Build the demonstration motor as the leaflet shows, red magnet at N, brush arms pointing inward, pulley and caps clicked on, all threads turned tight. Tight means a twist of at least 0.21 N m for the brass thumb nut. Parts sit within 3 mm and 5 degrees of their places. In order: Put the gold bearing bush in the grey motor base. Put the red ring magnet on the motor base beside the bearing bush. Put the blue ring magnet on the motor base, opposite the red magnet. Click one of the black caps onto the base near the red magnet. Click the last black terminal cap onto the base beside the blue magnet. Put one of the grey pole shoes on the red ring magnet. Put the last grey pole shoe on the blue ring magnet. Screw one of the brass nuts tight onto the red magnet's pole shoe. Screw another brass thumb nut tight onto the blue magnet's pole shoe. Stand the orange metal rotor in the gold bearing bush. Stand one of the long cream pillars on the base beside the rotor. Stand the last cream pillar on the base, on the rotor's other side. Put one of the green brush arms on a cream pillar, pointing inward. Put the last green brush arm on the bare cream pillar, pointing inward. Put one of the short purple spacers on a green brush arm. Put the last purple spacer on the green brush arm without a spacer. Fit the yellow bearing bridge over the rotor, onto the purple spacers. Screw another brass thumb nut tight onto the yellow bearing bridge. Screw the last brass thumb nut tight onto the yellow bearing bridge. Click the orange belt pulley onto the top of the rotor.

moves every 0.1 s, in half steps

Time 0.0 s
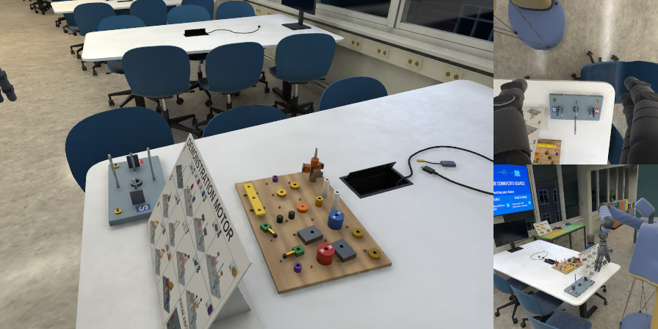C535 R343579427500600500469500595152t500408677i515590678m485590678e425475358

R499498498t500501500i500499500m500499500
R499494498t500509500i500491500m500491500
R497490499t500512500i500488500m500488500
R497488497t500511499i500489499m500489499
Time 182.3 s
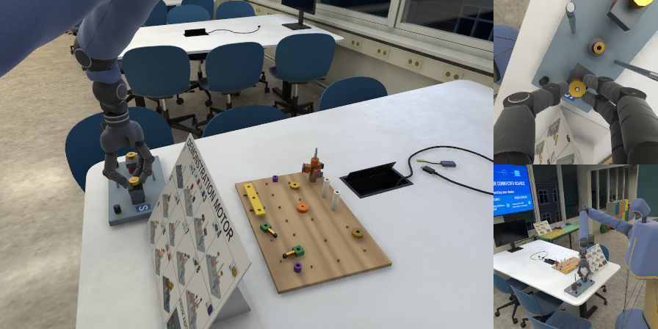C535 R412636434499600500567500574020t500478676i515520677m485520678e477478383

Rt500517493i500487496m500488495
R497498499500502500500t500517493i500487496m500487495
R497498499500532500500t500517493i500487495m500487495e503506501
R497498499500570500500t500518493i500487495m500487495
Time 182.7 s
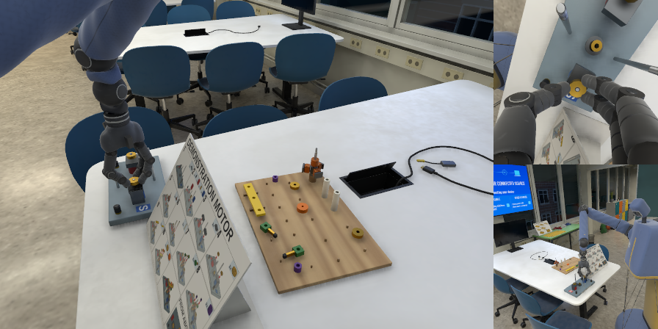C535 R412637434499600500578500563016t500480675i515518677m485519677e477479383

R496498502500592500500t500519492i500485495m500485495
R496498502500596500500t500521491i500483494m500483494e520524495
R498498501500598500500t500524489i500481493m500481493
R498498501500598500500m500482493
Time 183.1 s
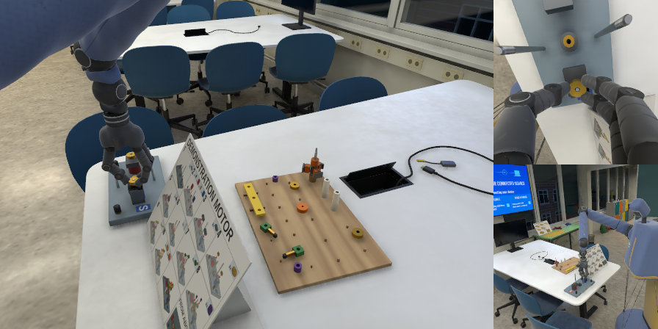C535 R412637434500600500600500498015t500480675i515518677m485519677e480483383

R498498501500596500500e520524495
R498498501500598500500
R498498501500598500500e516524497
R498498501501598502500
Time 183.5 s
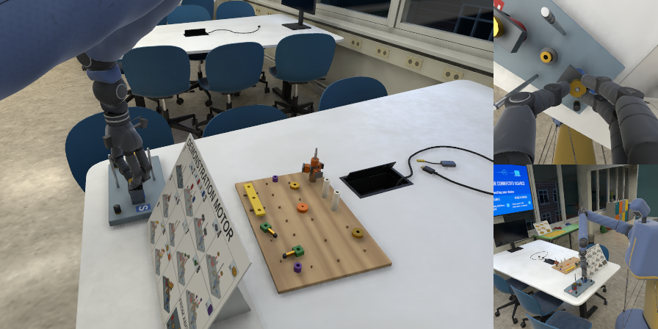C535 R412637435500600500575500433015t500480675i515518677m485518677e483488382

R498498501501598502500e517524494
R500498500500598500500
R500498500500596500500
R500498500500598500500e520524491
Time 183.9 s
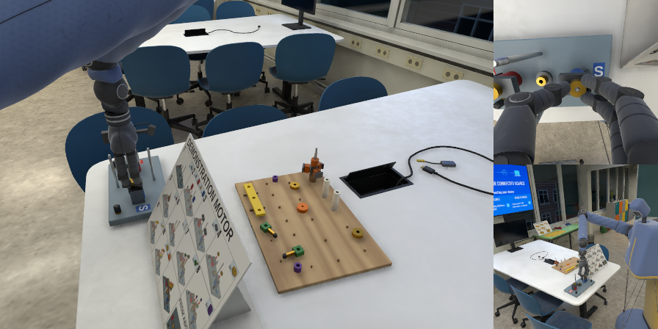C535 R412637435500600500514500401015t500480675i515517677m485518677e487493381

R499498498501600502500
R499498498500598500500e515526495
R499498498500598500500
R499498498500596500500e513520494
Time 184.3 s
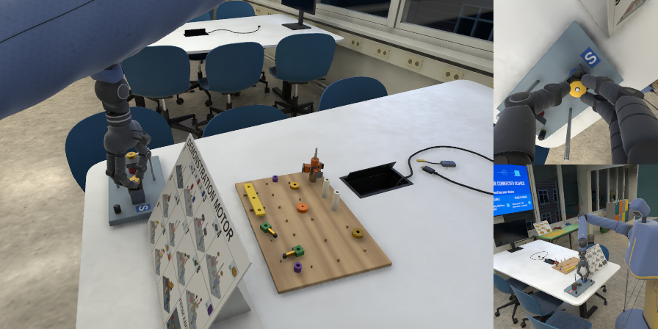C535 R413637435500600500445499416015t500480675i515517677m485518677e489497380

R499498498500598500500
R499498498500598500500e513522494
R499498498500598500500
R498498496500598500500e513522494
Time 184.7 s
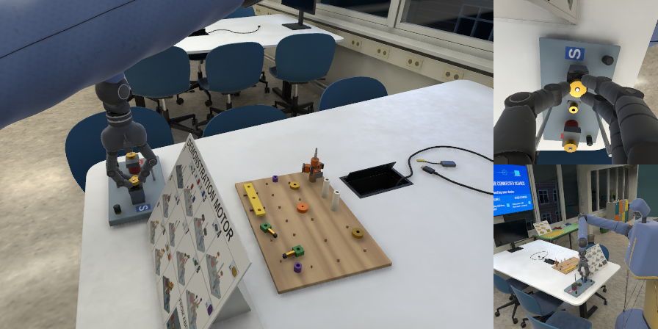C535 R413637434499600499404499471015t500480675i515518677m485518677e492501379

R498498496500598500500
R497498497502598499500e511520495
R497498497502598499500
R497498497500596500500e509520496
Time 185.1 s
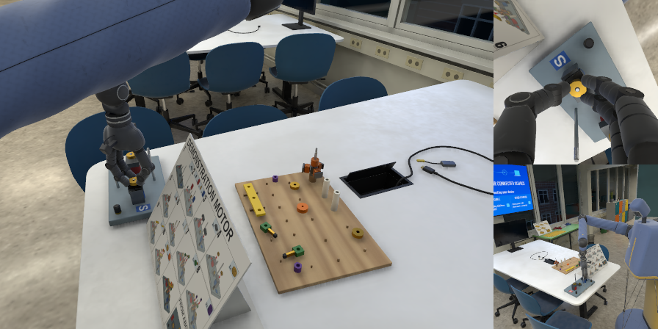C535 R413637434500600500409500542015t500480675i515518677m485519677e494505379

R497498497498596501500
R497498497500598500500e509518496
R497498497500598500500
R495498498500598500500t500520491i500484493m500485494
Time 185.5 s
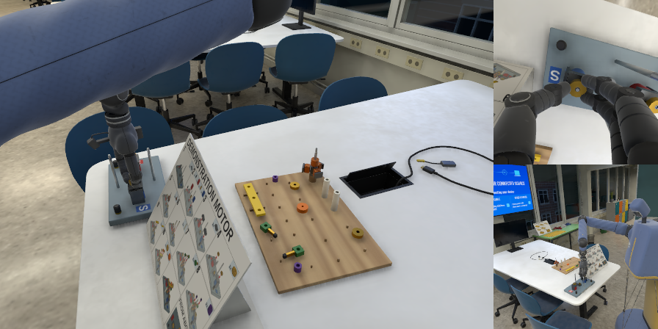C535 R413637433499600500458500591015t500480675i515518677m485519677e495509378

R496498500500596500500t500508497i500493498m500493498e506520499
R496498500500596500500t500499500i500501500m500501500
R496496500500566500500t500498500i500502500m500502500
Rt500498500i500503500m500503500
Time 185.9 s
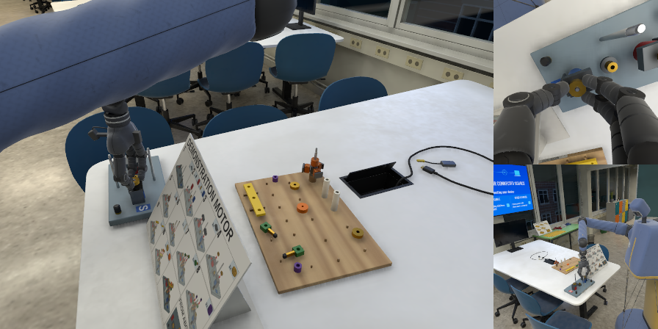C535 R412637433499600500512500599020t500478676i515520678m485521678e496513378

Rt500497500i500504500m500503500
Rm500503500
R497498499500500500500
Rt500499500i500502500m500502500
R497498499500498500500t500498500i500502500
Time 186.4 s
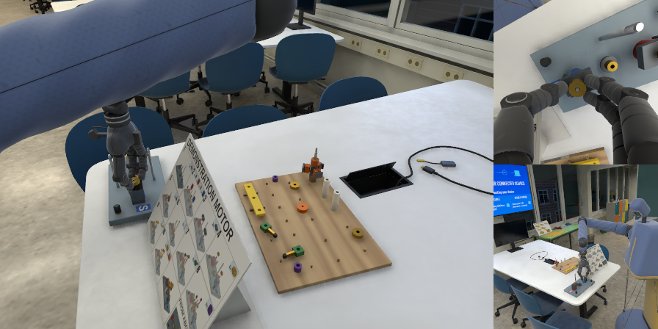C535 R412637433499600500512500599026t500475676i515523678m485524678e496513378

R499496498499470498500i500502500m500502500e501490497
R500494500499434498500
R498494501500412500500i500501500e496486500
R498496501500406500500
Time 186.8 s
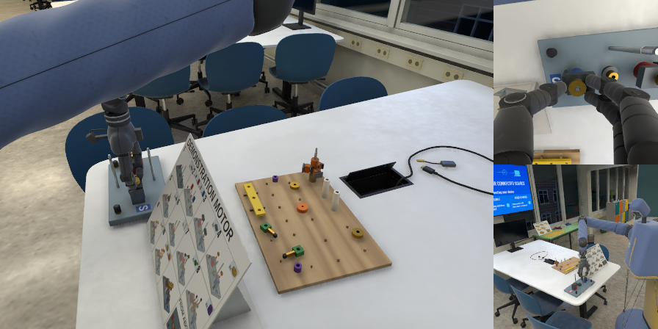C535 R413636433500600499474500596030t500473676i515525678m485526678e495510378

R500498500502404499500e497484497
R500498500502404499500t500499500
R501496502500406500500
R499496503499406498500e495484503
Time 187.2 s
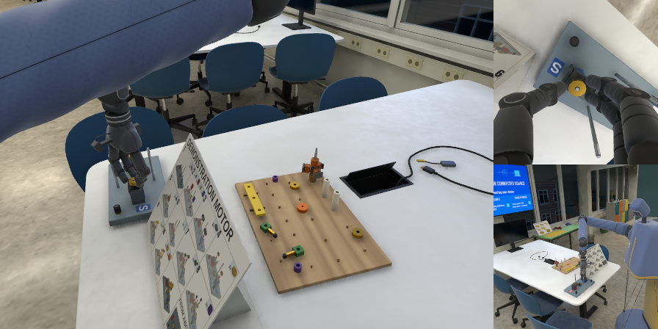C535 R413636434499600500418499558030t500473676i515525678m485526678e495507378

R499498503499406498500
R496498502499408498500e493482503
R496498502500406500500
R496496502502406499500e494482501
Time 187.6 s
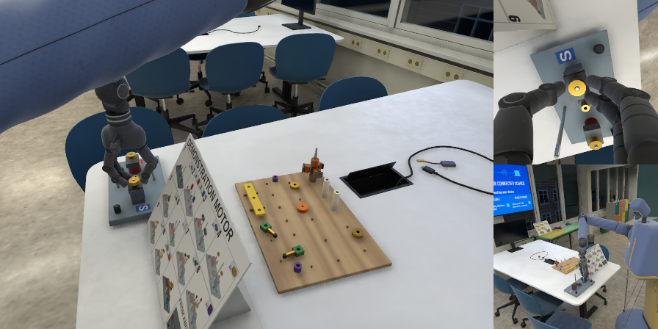C535 R413636434500600499400500493031t500472676i515525678m485526678e492503379

R498496501502406499500
R496498502500406500500e492482502
R496500502499408498500
R496496502499406498500
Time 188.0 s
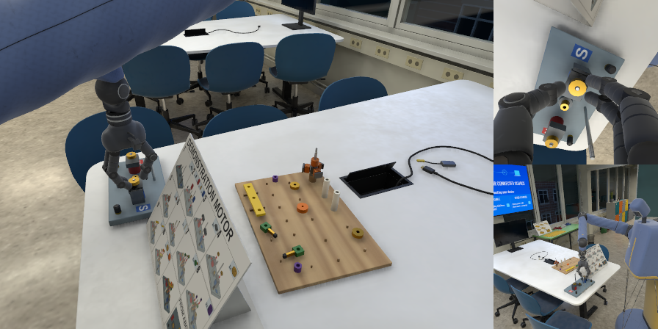C535 R413636435500600500427500432031t500472676i515525678m485526678e490499380

R496496500500406500500e492484502
R496498500500406500500
R496498500502406499500
R496496500502406499500e490484502
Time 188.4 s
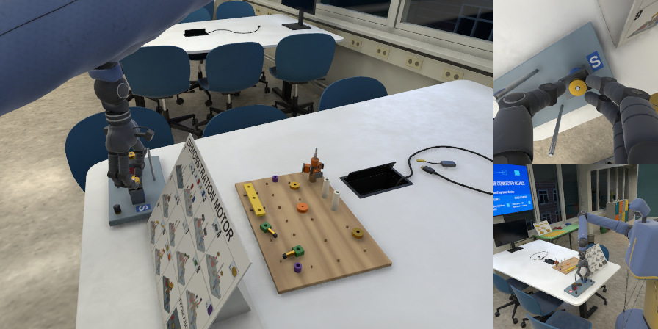C535 R412636435500600500486500401031t500472676i515525678m485526678e488495381

R495498498500406500500
R495498498499408498500e490478502
R495498498500408500500
R497496499500406500500
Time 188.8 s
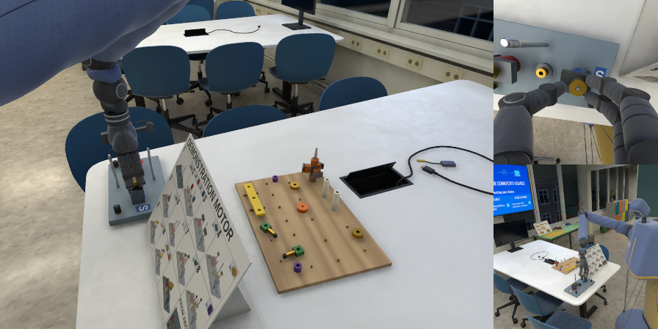C535 R412636435500600500551500414031t500472676i515525678m485526678e485490382

R497496497500406500500e488484503
R497498497502406499500
R497498497502404499500e486478502
R497498497500404500500
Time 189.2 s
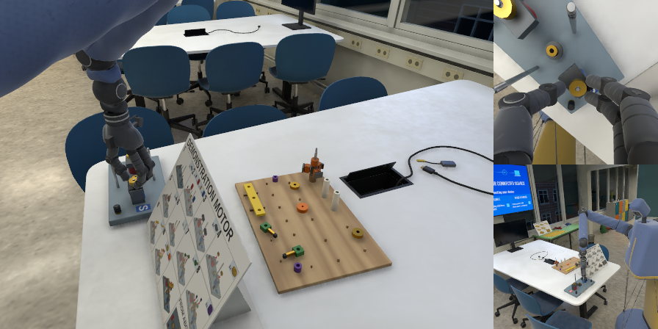C535 R412636434499600500594501467031t500472676i515525678m485526678e482486382

R498496496499406498500
R498496496499408498500
R498498496500406500500e486480502
R498500496500408500500t500501500i500498500m500498500
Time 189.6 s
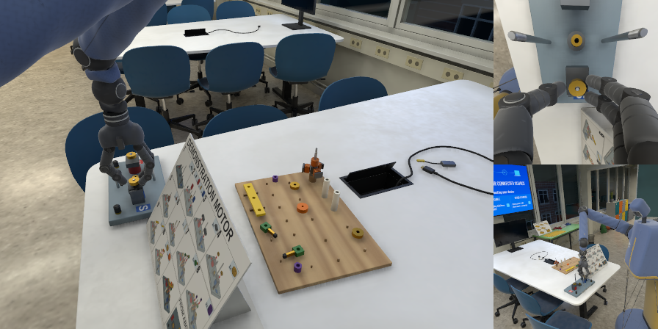C535 R412636434500600500594500533031t500472676i515525678m485526678e479481383

R497498499500418500500t500509500i500496500m500496500
R499500498500434500500m500496500
R499500498500460500500t500504500i500496500m500496500
Rt500498500i500496500m500496500
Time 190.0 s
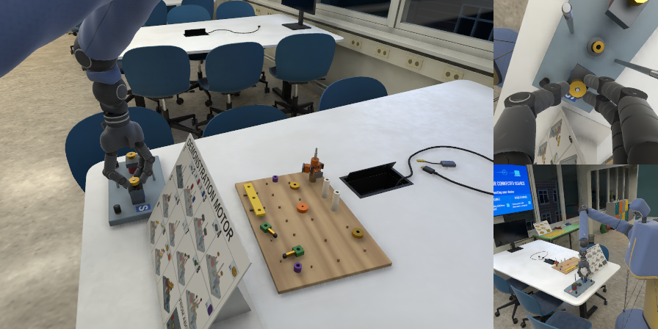C535 R412637434499600500568501573021t500479676i515522678m485522678e477479383

Ri500496500m500501500
R497498499500500500500t500503500i500499500m500499500
Rt500514496i500492497m500491497
Rt500520492i500487495m500485495
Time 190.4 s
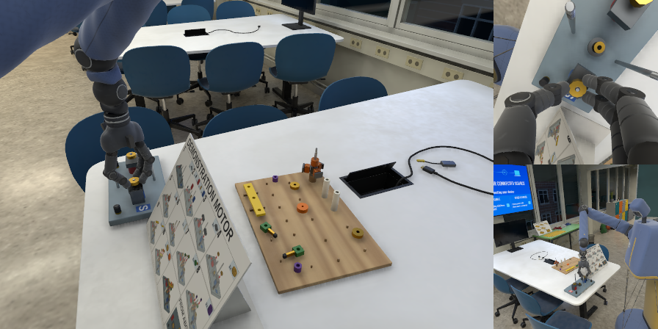C535 R412637434499600500568501574017t500480676i515519678m485520678e477479383

R497498499500502500500
R498498501500532500500t500518493i500486495m500486495
R498496501500570500500t500517493e510514498
R498496501500592500500t500518493i500485495m500485495
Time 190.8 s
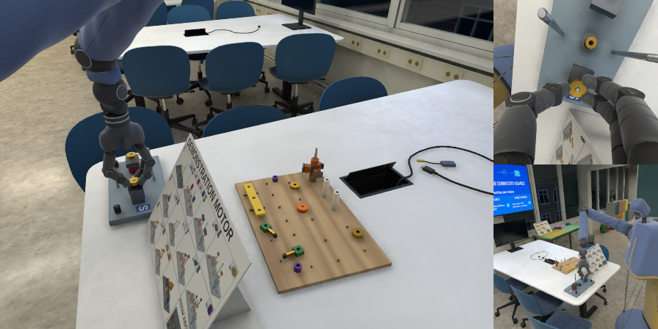C535 R412637434499600500587501549016t500480676i515519677m485519677e478480383

R496498502500598500500t500521491i500483494m500484494
R498498501500598500500t500524489i500482493m500482493e517528499
R498496501500596500500i500481493m500482493
R498496501500598500500
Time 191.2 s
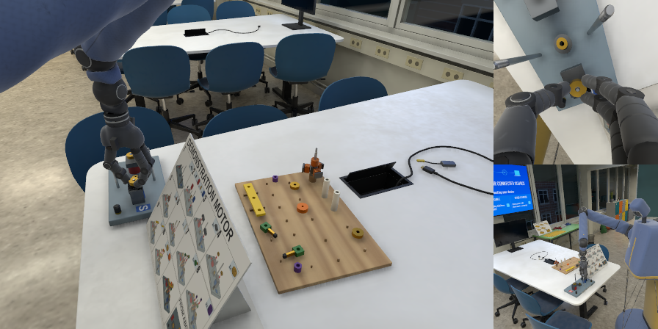C535 R412637434499600500598500480015t500481676i515518677m485519677e482485383

R498496501500598500500i500482493m500483493e517522494
R498496501500598500500
R498496501500598500500t500523490i500483493m500484494
R500496500500598500500e517524494
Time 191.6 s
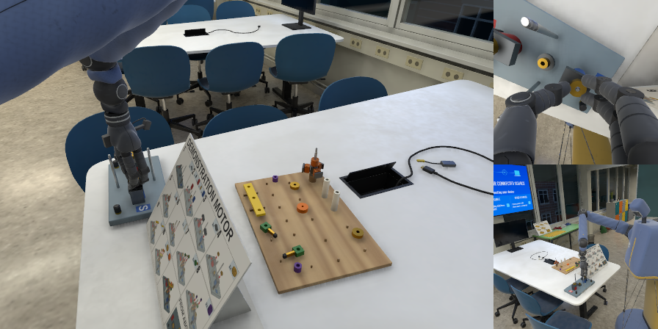C535 R412637435500600500561500421015t500481676i515518677m485519677e485490382

R499496498500598500500
R499496498500596500500e515522495
R499496498500596500500
R499496498500598500500t500522490i500484493m500485494e516520492
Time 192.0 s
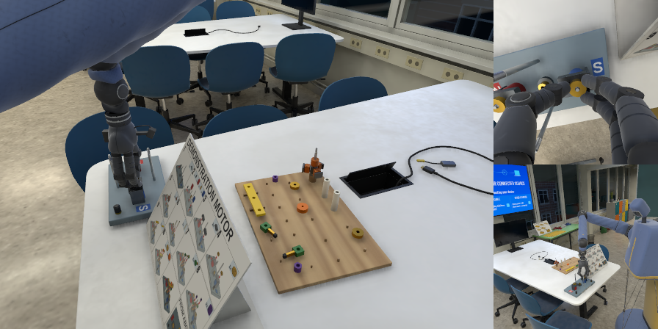C535 R413637435500600500495500400015t500480676i515518677m485519677e487494381

R499496498500598500500
R499496498500598500500i500485494
R499496498500598500500e516522492
R498496496500596500500
